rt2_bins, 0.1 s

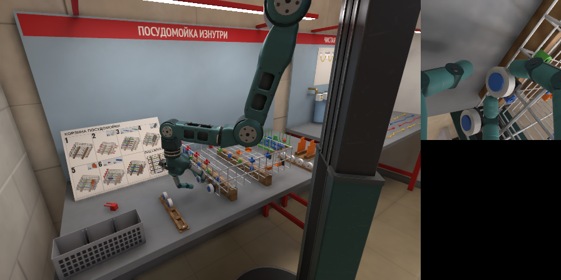R 370 -39 74, -41 -42 -81, -55 -59 59, 46, tips 0 -31 152, 27 16 152, -27 16 152. Base. Camera 105 633 505, 26 -90 -34, -96 -27 -4

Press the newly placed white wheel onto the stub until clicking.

0 129 130 128 128 128 128 174 128 128 128 128 127 128 128 128 128 128 128 128
